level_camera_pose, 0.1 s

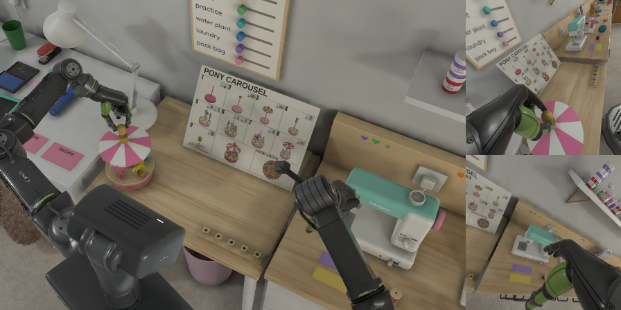R 243 968 604, 0 100 0, 72 0 70, 96, tips 15 -12 123, 21 106 124, 4 106 125, -13 107 122, -28 104 102. L -306 1129 1004, 14 93 -34, -93 1 -36, 12, tips 14 -27 124, 15 -63 126, 7 -45 63, -10 -43 56, -22 -42 51. Base. Camera 1329, 2 78 62, 100 -3 0
R561742401500600500572500570096t500500500i500500500m500500500r500500500l500500500 L423782501514593466407501464012t500500500i500500500m500500500r500500500l500500500 B500500500

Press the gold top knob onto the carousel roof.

L424782501514593466407501464000t501490498i501510497
